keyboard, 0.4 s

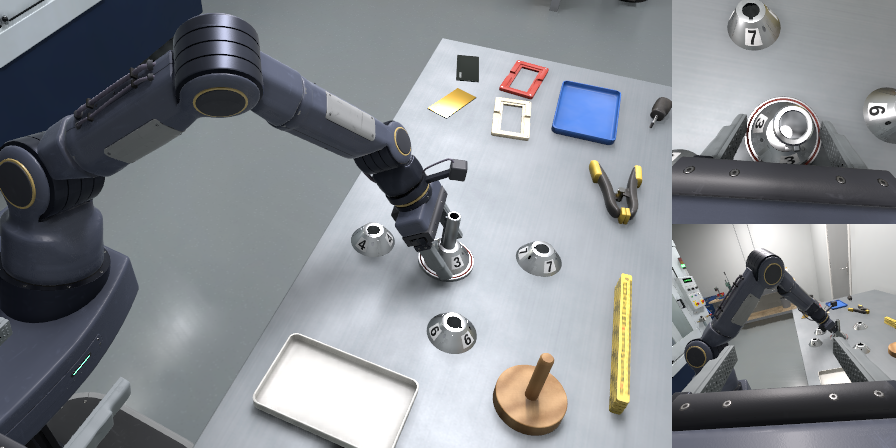R -230 467 295, 38 7 92, 91 16 -39, 110. L 193 775 707, 54 83 -17, -30 0 -95, 83. Camera 798, 1 71 70, 100 -1 0

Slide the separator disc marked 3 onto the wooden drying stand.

L> r7
